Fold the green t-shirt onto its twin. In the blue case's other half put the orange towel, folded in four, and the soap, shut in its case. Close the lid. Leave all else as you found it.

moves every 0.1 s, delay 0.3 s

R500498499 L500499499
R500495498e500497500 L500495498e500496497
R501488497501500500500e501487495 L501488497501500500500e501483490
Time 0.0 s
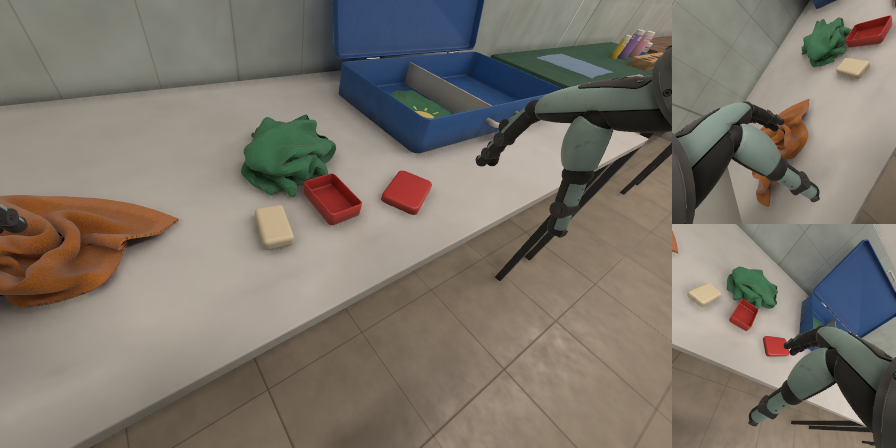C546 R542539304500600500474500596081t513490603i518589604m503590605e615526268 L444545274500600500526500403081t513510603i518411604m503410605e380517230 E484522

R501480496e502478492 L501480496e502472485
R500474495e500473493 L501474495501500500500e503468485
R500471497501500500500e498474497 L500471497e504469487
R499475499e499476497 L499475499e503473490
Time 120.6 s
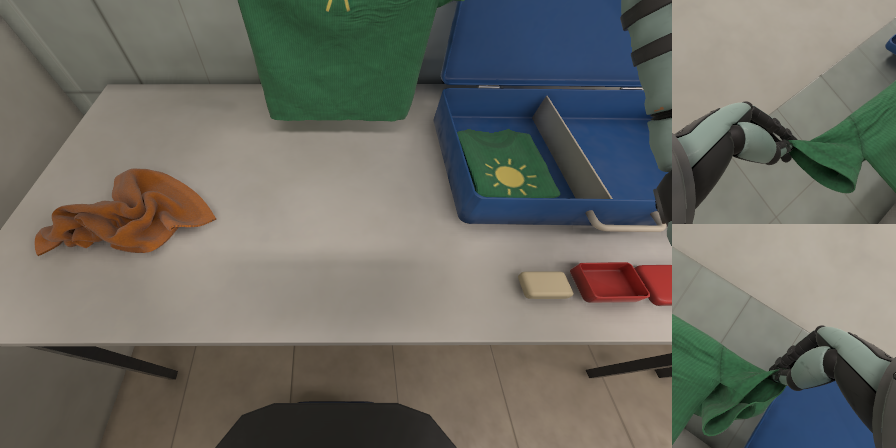C557 R550531396464571561495434575000t511536604i518539604m503539606e589556294 L438526395535571562481570431000t512456601i519452607m504467599e391537287 E500544

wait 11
R497503497 L498503496499500500500
R494509495499500500500 L495509495499500501500
R492513494498500499500 L493513494499500501500
R491515493498500499500 L492515493498500501500
R492517492498500499500 L493517491497500501500
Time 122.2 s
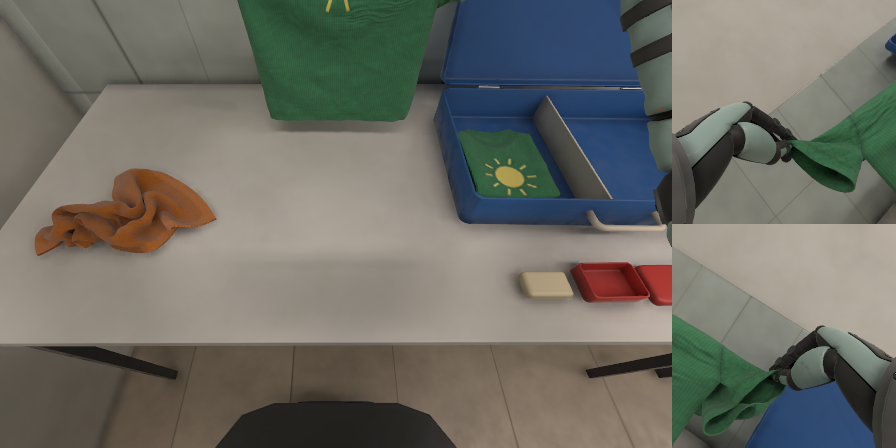C557 R549533396464571561496434575000t511536604i518539604m503539606e589557294 L437528394535571561481569430000t512455600i519452607m504467599e390538287 E500544

R495517491497500498500 L495517490497500501500
R498517490 L498518489497500501500
R500517489497499499500 L499518489497501501500
R501517488497499499500 L500518487497501500500e493503494
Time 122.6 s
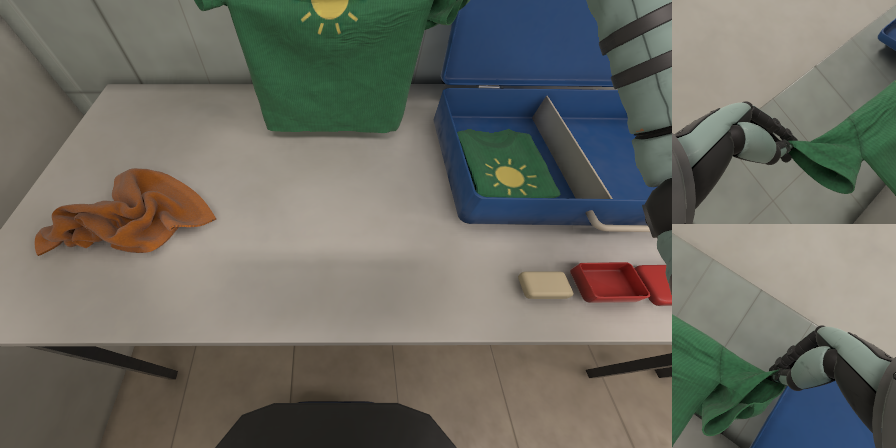C557 R545541393466574558495437577000t511536604i518539604m503539606e590562292 L434536391533574559480566428000t512455600i519452607m504467599e386540283 E500544

R501518486497500499500 L500519485496501500500
R500519485496500499500 L500519483495501500500
R500519484496499499500 L500520482495501500500
R500519483496499499500 L500520481495502500500
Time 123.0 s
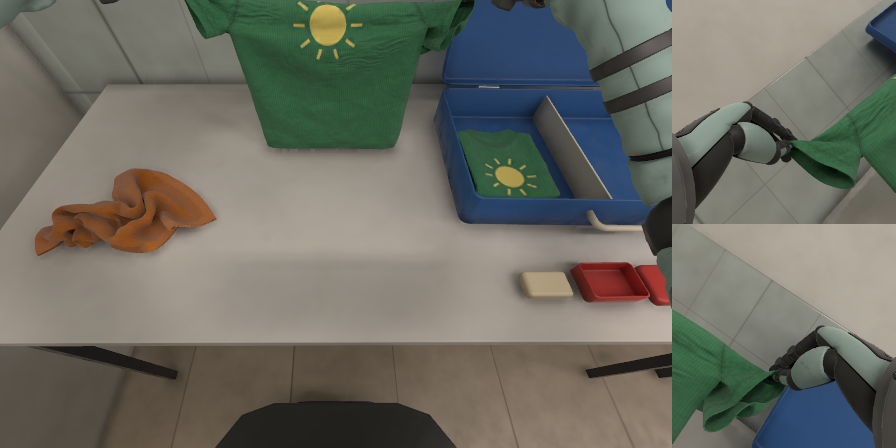C557 R545550388467577555493440580000t511536604i518539604m503539606e593567289 L433545386533577555479563425000t512455600i519452607m504467599e382542279 E500544

R500519482495499500500 L500521480495502500500
R500519481495499500500 L500521479494501500500
R501519480495499499500 L501521479494501500500
R501519480495499499500 L501521478494502500500
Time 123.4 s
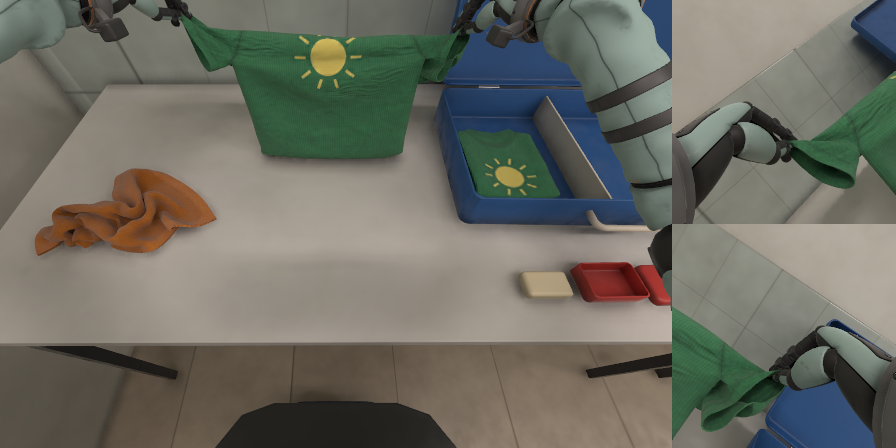C557 R545559381468580550492445583000t511536604i518539604m503539606e597572284 L433555379534580548477557421000t512455600i519452607m504467599e377544274 E500544

R500520480495499499500 L500522478494502500500
R500520480495499499500 L500522478494501500500
R500519480495499499500 L500521478494501500500
R500519480495500499500 L501520478494501500500
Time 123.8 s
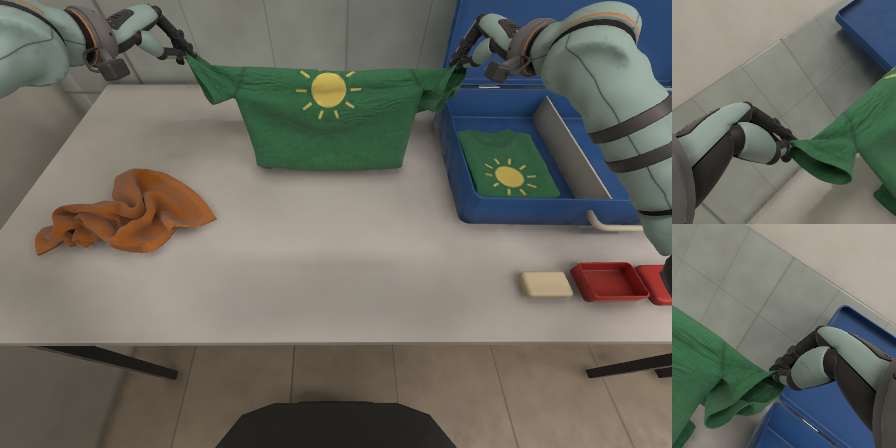C557 R545570372468585543490452587000t511536604i518539604m503539606e602576279 L433566368535585540475549417000t512455600i519452607m504467599e373545269 E500544

R500519480495500499500 L501520479494500500500
R500519480495499498500 L500521479494500500500
R500519479495499498500 L500521479493500501500
R500519478494499498500 L500521478493500501500
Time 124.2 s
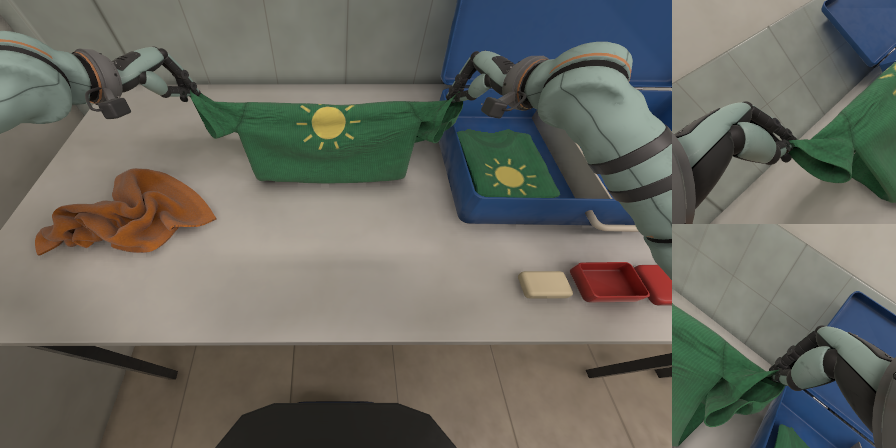C557 R545579363470588537489459590000t511536604i518539604m503539606e605579273 L433577359536588532475542413000t512455600i520452607m504467599e370546264 E500544

R501519477494499498500 L501521477493499501500
R501519477494499498500 L501521477493499501500
R500519477493499498500 L501522477492499501500
R500519477493500498500 L500521477492499501500
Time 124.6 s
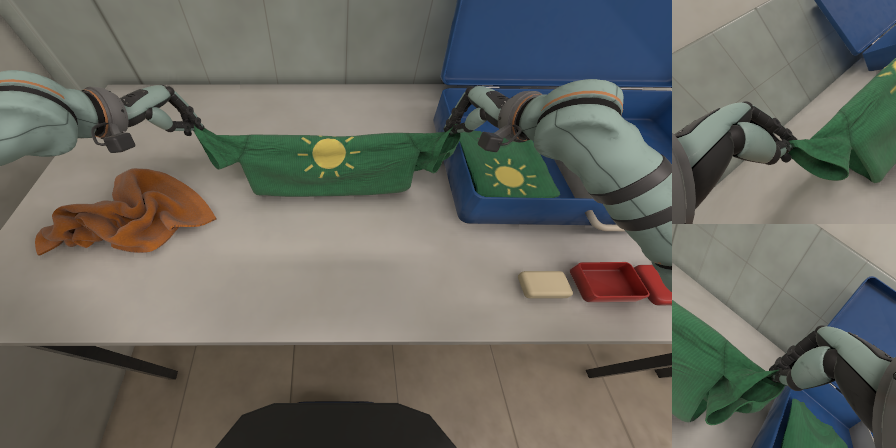C557 R545587355472591530487465593000t511536604i518539604m503539606e609581267 L433586351535591524475534409000t512455600i520452607m504467599e368546259 E500544

R500518477494500498500 L500520477493499501500
R500517478495499498500 L500520478494499502500
R500518478495499498500 L501519479494499502500
R500517480495499498500 L501517480495499501500
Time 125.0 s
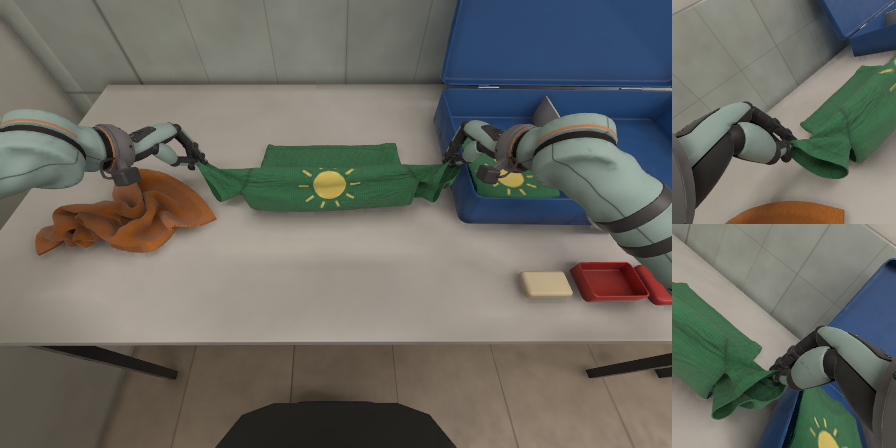C557 R546597345474594521485475596000t511536604i518539604m503539606e612583262 L433596341533593514476523406000t512455600i520452607m504467599e366547256 E500544

R500515482496500498500 L500517481496500502500
R500515483497500498500 L500516482497500502500
R500516484497500499500 L501515482497500502500
R500515484497500499500 L501516482497501502500
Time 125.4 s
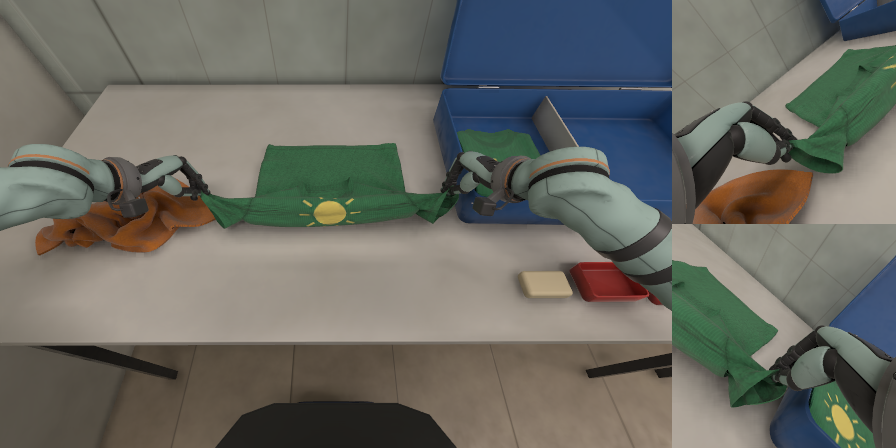C557 R546605336477596514484482597000t511536604i518539604m503539606e614584257 L433605332531595507477515404000t512455600i520452607m504467599e365548253 E500544

R501515484497499499500 L501516482497501502500
R501514486497499499500 L501514484498500502500e499503498
R500512488498500499500 L501511486499500502500
R500509491499500499500 L500508489499500501500
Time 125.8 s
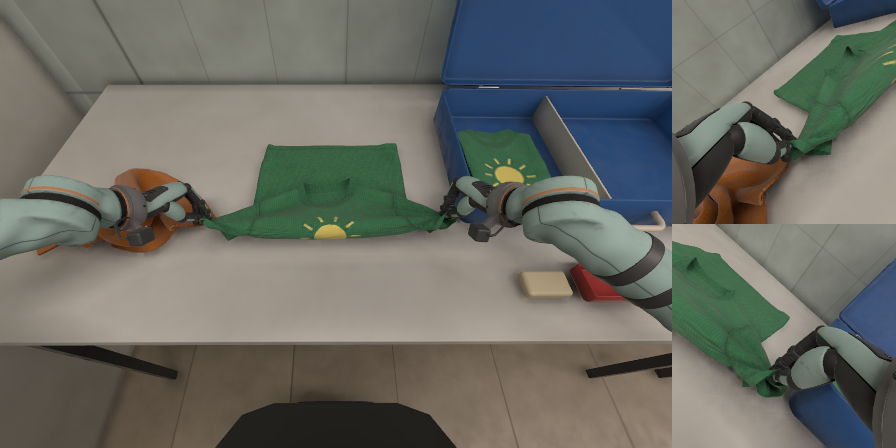C557 R546613328479597510483487598000t511536604i518539604m503539606e615587252 L433613324528596502476509403000t512455600i520452607m504467599e364550251 E500544

R500505494499500499500 L500505493
R500502496 L500502496
hold
hold
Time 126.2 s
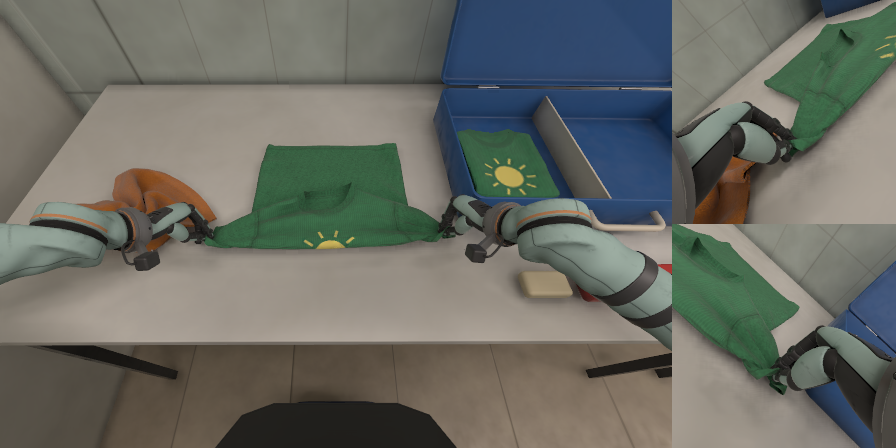C557 R546618324480598507483490598000t511536604i518539604m503539606e615588250 L433618319526596501476507403000t512455600i520452607m504467599e364551250 E500544

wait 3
L500498500
hold
L500499500
hold
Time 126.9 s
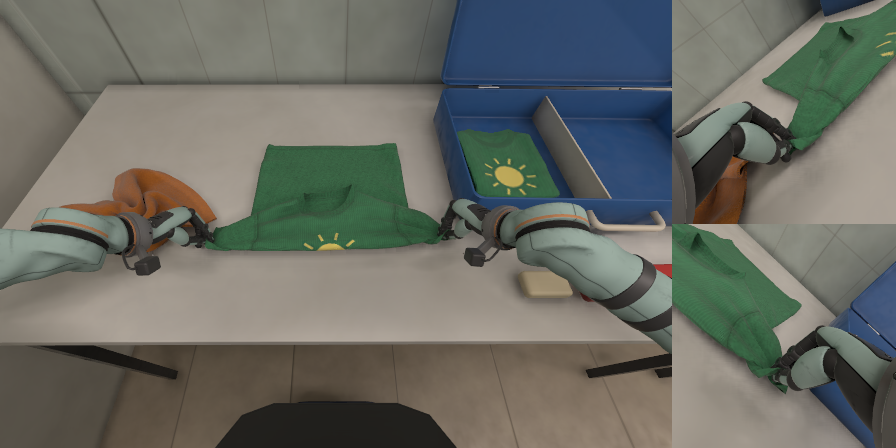C557 R546619323481598506483490598000t511536604i518539604m503539606e615588250 L433619318526596501476507403000t512455600i520452607m504467599e364551250 E500544

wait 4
Rt506526486i497482490m501490494 Lt504484491i496523489m500497502
Rt504513493i499494496m500500497 Lt503497498i497511495m500491504
Rt502493500i500511501m500510499 Lt501518503i498493499m499482505
Rt502483501i501521502m500518500 Lt502522505i499488499m499477506
Rt502480501i499519501m500517501 Lt502531505i499486499m499473507
